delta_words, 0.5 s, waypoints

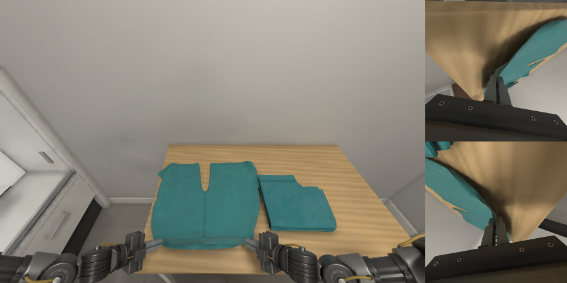R 138 718 216, -56 67 48, 0 59 -81, 4. L -206 719 215, 64 63 45, 0 -58 81, 4. Base. Head 0 42. Camera 777, 0 67 74, 100 0 0

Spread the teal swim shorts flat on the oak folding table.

R down 20 near 34 tipnear 3 tipright 1 open 2 L down 20 near 34 tipnear 3 ccw 1 tipleft 1 open 2 B500500500 E499501
